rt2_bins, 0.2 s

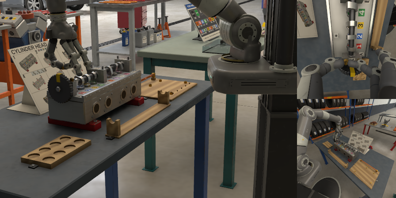R 702 -42 229, -5 2 -100, -88 48 6, 8, tips 0 -18 157, 30 95 176, 0 13 160, -30 95 176. Base. Camera 327 1646 614, 3 -96 -29, -100 -3 -1

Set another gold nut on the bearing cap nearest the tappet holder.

0 135 139 120 127 127 128 255 128 128 128 128 128 128 128 128 128 128 128 128 128 128 128
